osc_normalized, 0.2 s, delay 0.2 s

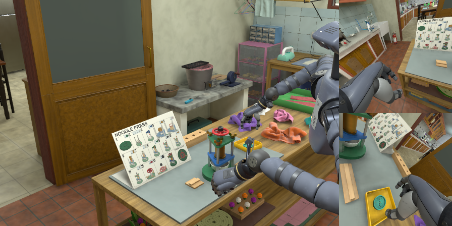R 389 -477 139, 3 -1 -100, 99 10 2, 43, tips 15 7 124, 15 87 125, 6 43 74, -10 40 66, -22 39 59. L 441 300 234, 7 -42 -91, -99 -17 0, 15, tips 15 -26 124, 15 -68 125, 7 -43 74, -10 -40 66, -22 -39 59. Base. Camera 317 1412 978, 25 -89 -37, -97 -26 -3

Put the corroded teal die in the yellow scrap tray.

[0.003, 0.001, 0.140, 0.000, 0.000, 0.000, 0.11, 0.000, 0.000, 0.000, 0.000, 0.000, 0.000, 0.000, 0.000, 0.000, 0.000, 0.000, 0.000, 0.000, 0.000, 0.000, 0.000, 0.000, 0.000, 0.000, 0.000, 0.000, 0.68, 0.000, 0.000, 0.000, 0.000, 0.000, 0.000, 0.000, 0.000, 0.000, 0.000, 0.000, 0.000, 0.000, 0.000, 0.000, 0.000, 0.000, 0.000]
